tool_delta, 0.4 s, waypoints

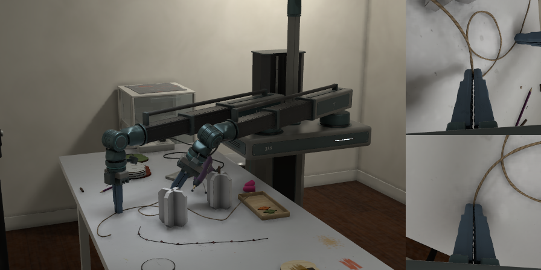R -286 694 1720, 0 100 0, 74 0 -67, 1. L -112 653 1753, -56 83 -4, -83 -56 -1, 2. Camera 1446, 0 25 97, 100 1 0

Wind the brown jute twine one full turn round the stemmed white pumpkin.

R499500492500500500499 L500504493500500500499
